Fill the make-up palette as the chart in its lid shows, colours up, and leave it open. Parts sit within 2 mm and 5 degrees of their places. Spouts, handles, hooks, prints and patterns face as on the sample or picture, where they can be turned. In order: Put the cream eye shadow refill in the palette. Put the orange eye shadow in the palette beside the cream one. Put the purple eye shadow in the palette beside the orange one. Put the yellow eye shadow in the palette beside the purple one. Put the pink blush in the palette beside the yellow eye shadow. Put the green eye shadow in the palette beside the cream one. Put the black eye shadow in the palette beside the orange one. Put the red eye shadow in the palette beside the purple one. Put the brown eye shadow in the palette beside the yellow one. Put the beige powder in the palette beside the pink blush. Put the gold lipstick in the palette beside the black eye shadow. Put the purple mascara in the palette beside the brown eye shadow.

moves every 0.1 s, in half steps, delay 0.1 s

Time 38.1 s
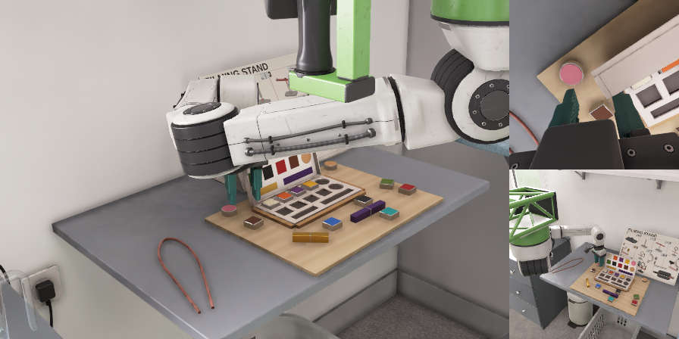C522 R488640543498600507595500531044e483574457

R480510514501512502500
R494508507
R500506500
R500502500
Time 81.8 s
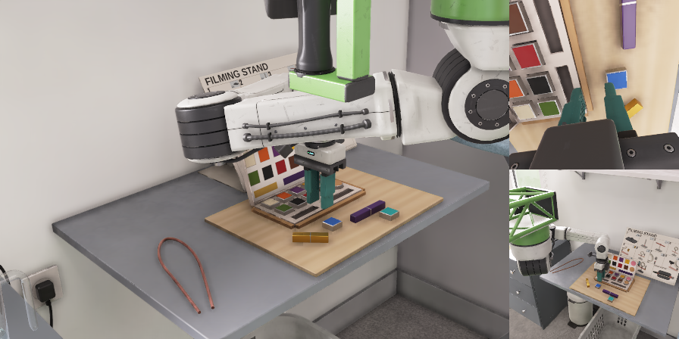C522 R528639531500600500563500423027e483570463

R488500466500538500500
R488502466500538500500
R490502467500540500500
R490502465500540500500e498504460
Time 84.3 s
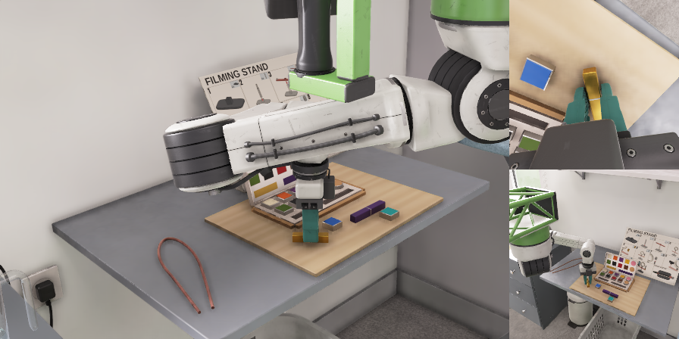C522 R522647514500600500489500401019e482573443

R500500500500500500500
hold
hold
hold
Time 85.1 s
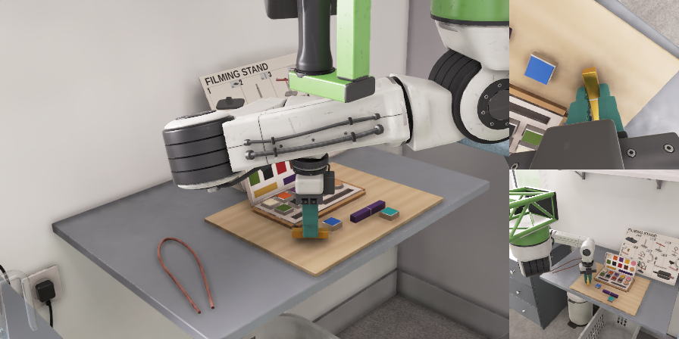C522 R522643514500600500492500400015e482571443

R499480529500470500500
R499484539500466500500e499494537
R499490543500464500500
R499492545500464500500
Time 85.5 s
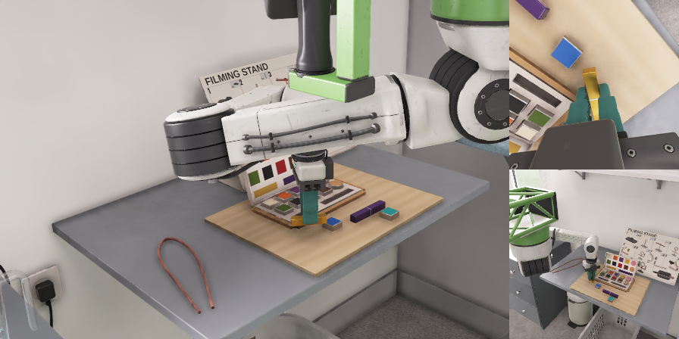C522 R522640520500600500512500401015e481571448

R499494545500464500500
R499496545500464500500
R499500547500464500500
R499502545502464500500
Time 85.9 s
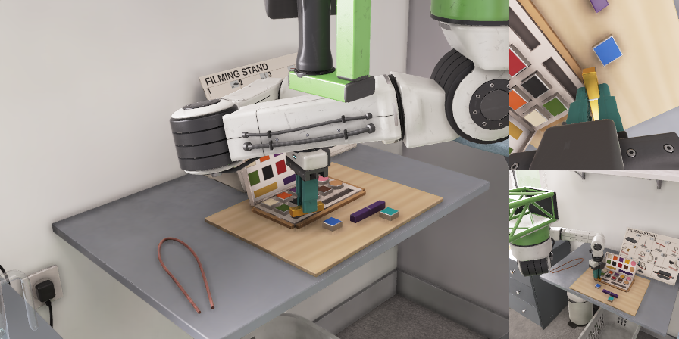C522 R522639531500600500541500409015e483573459

R498506541502464500500
R498508534500464500500
R499510527500468500500
R500512515500474502500
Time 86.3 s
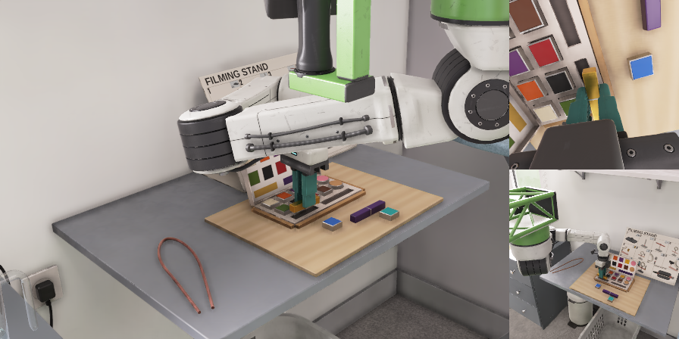C522 R521641538500600500561500421015e484575464

R500512506500486500500e502504507
R500508502
R498504500
hold
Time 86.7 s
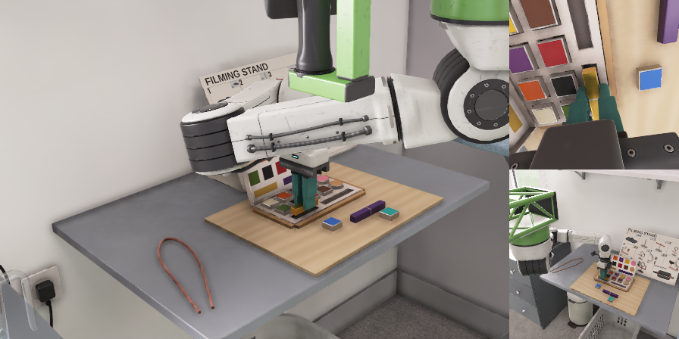C522 R521643540500600500568500427015e485577466

hold
hold
R500504500
R500508500
R500512500
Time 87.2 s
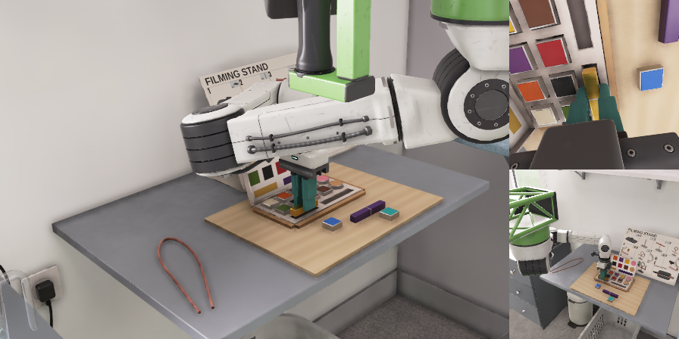C522 R521644540500600500568500427015e485577466

R500512500
R500508498
R500504498
hold
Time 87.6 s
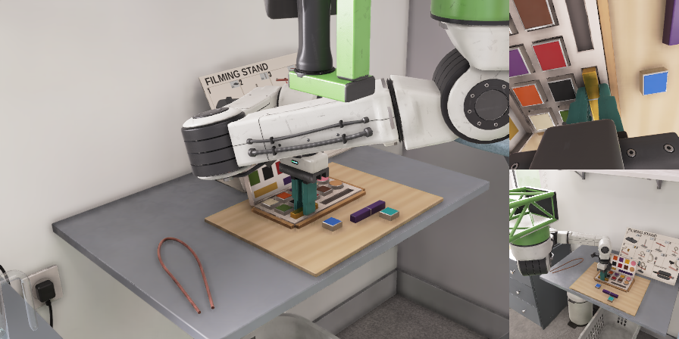C522 R521646540500600500568500427015e485578466

hold
R500500500500500502510
R500500500500500502503
hold
hold
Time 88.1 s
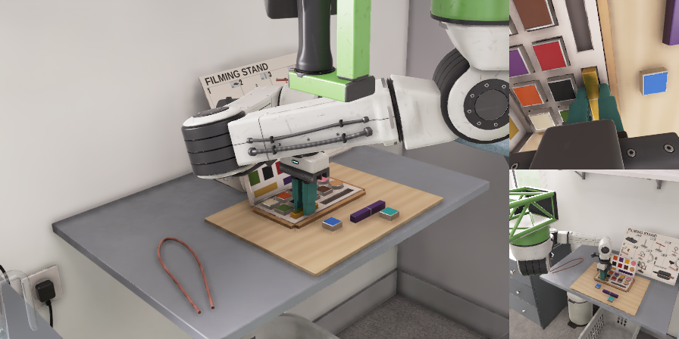C522 R521646540500600500568500427017e485578466

hold
R500500500
hold
hold
R500488500
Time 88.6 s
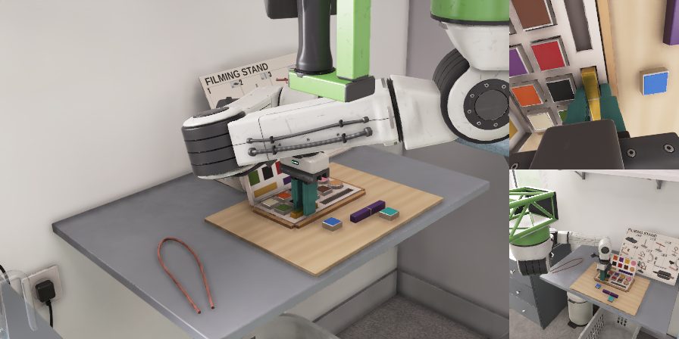C522 R521646540500600500568500427018e485578466

R504476499
R527468499
R554468499
R583476498500502500500e508492541
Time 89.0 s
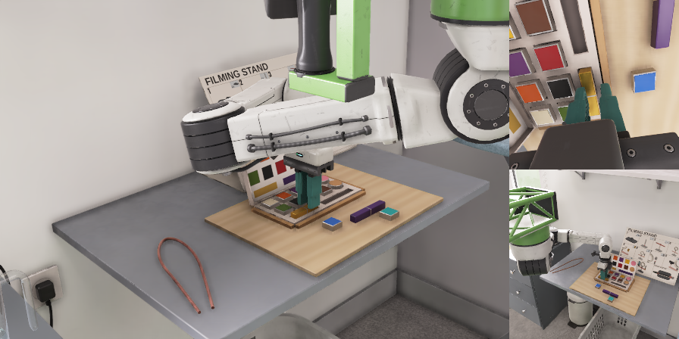C522 R527640540500600500568500427018e485576469

R602486497500504498504e515500553
R606496498e522506561
R594504497500502500500e525514558
R571514497e522518545
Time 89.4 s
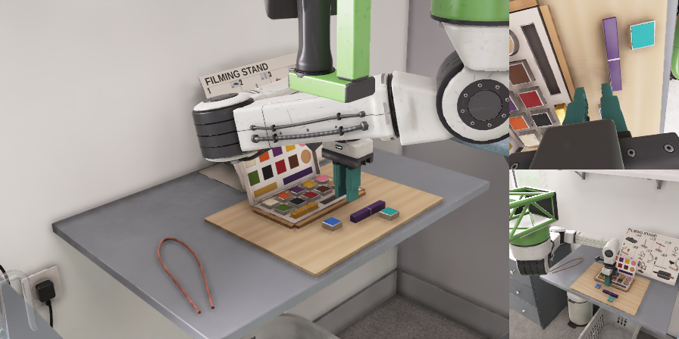C522 R545639539500600500567500425022e488576477

R546518497500502500500
R523516498
R508510500
hold
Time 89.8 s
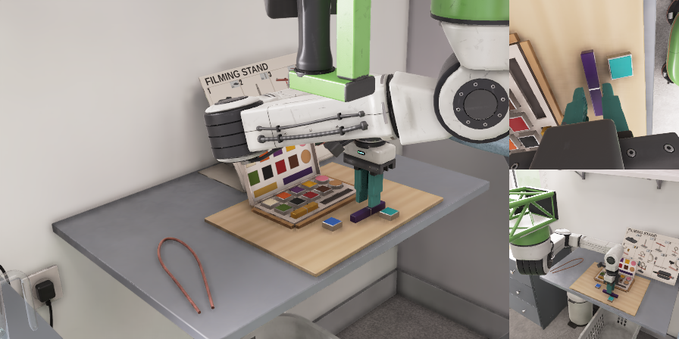C522 R554642538500600500566500425022e492580485

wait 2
R500500500
R500502500
R500512500
R500520500500502500500
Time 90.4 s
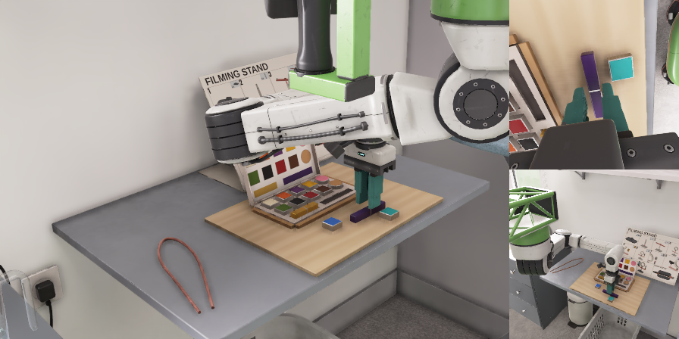C522 R554644539500600500566500425022e492581484

R500520500
R500516500
hold
R502502500
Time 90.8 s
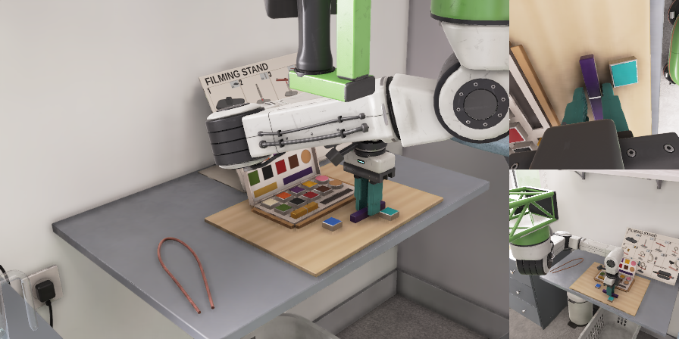C522 R554647539500600500565500424022e492582484

R502500500500500500489
hold
hold
hold
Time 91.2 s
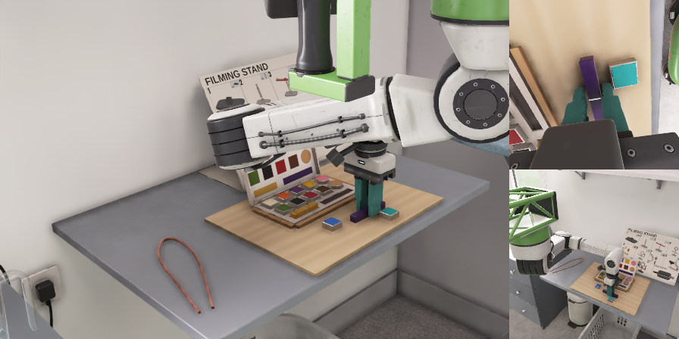C522 R554647539500600500565500424015e492583484

hold
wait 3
R500488498
R498476501
R491468512
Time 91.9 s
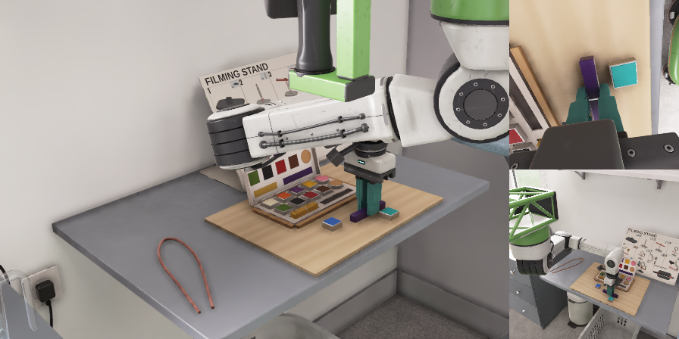C522 R554646539500600500565500424015e492581484

R481468528498498500500
R468476546
R458486560500498500500e502484515
R456498561502496500500e504488516
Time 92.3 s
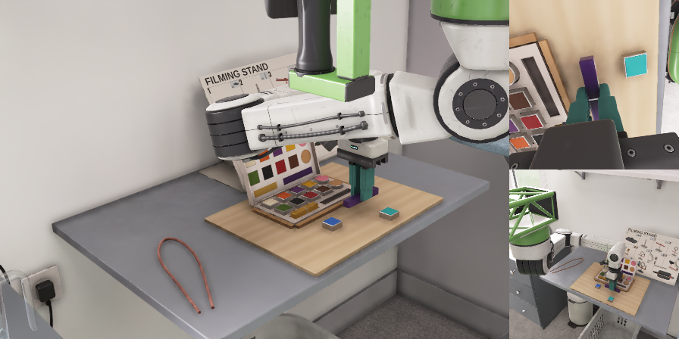C522 R550640544500600499566499425015e492579486

R460508554502496500500e505494514
R467512541
R477512527500498500500
R488510514
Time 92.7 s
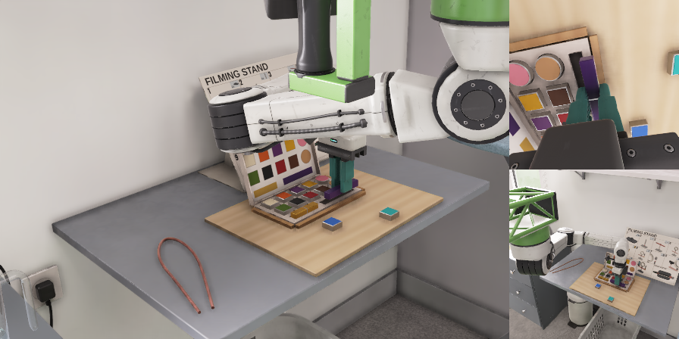C522 R541642556500600500568500426015e493578489

R497508505
R500504500
hold
hold
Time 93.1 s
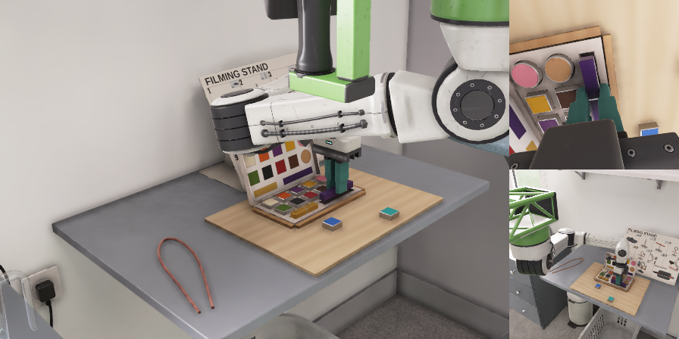C522 R540643558500600500568500427015e494578490

hold
R500506500
R502512500
R502514500
R500512500
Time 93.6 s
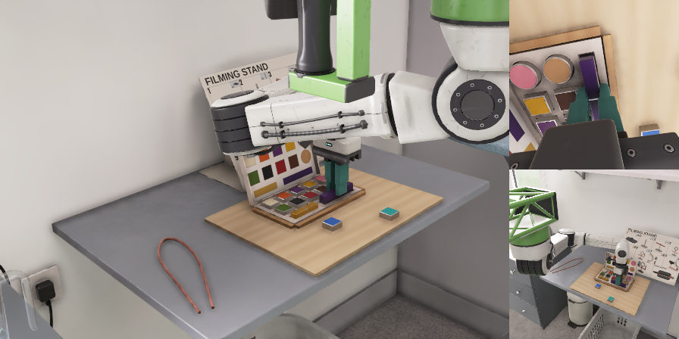C522 R540645558500600500568500427015e494579490

hold
R500502500
hold
hold
R500502500500500500510
R500502500500500500503
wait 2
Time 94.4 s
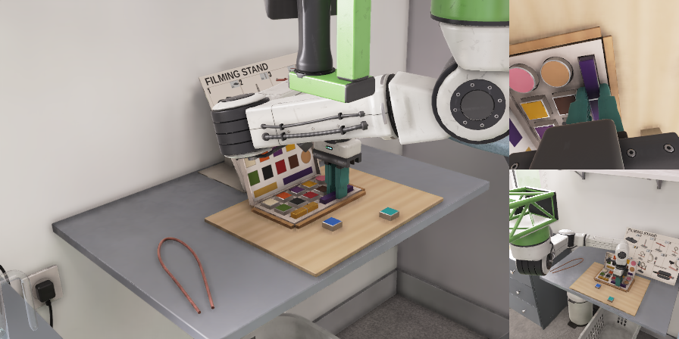C522 R540646558500600500568500427015e494580490

hold
hold
hold
R500488500
R500474498
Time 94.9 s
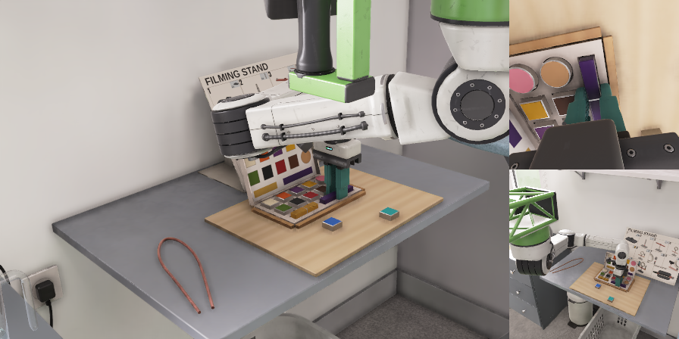C522 R540646558500600500568500427018e494580490

R500458492
R500448484500500500532e488468491
R500434475
R500424469
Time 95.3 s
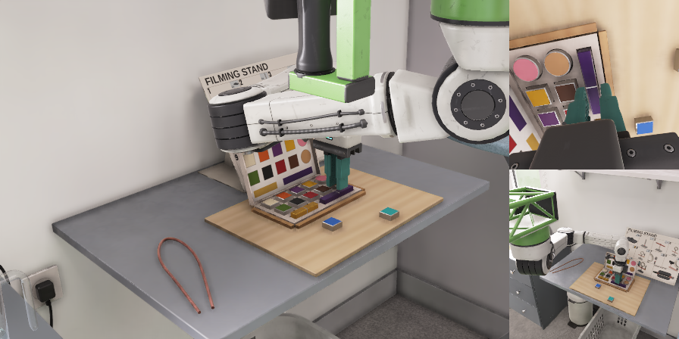C522 R540638556500600500568500427018e493576488

R498428467500500500500
R499436471
R500450475
R500466482e491476487
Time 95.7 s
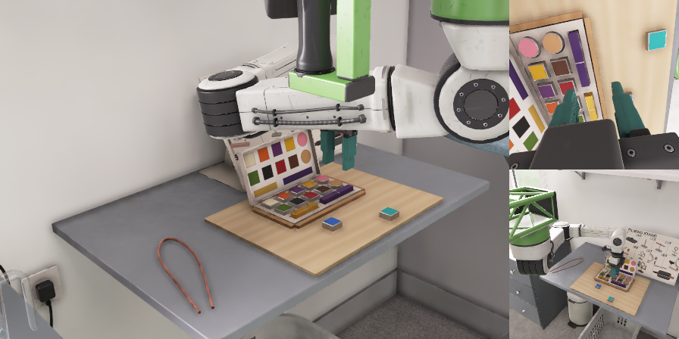C522 R540622549500600501568500427050e489567483

R500482490
hold
hold
hold
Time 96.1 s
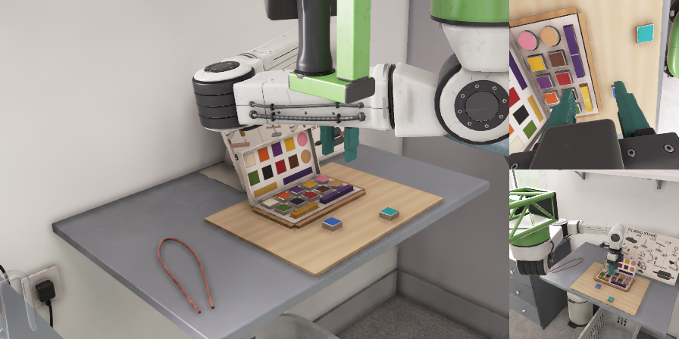C522 R540619547500600500568500427050e488565483

hold
hold
hold
hold
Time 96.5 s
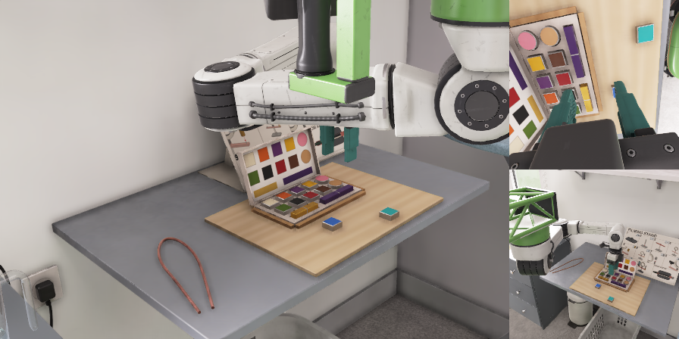C522 R540619547500600500568500427050e488565483

hold
hold
hold
hold
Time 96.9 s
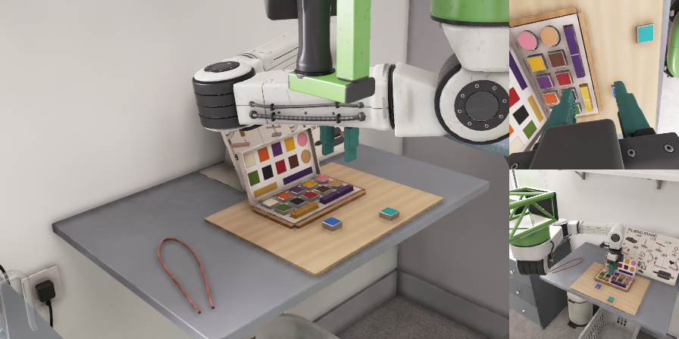C522 R540619547500600500568500427050e488565483

done
